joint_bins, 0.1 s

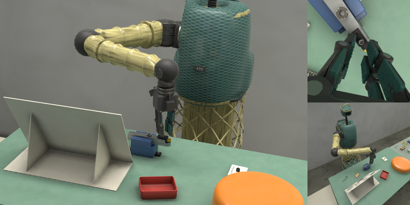R joints 96 25 89 91 96 90 -155, 784 15 120, -1 2 -100, -64 76 2, 22. Torso joints 621. Camera 2304 463 902, -87 -28 -39, -33 94 4

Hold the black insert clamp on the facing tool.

127 128 127 129 126 126 126 49 129
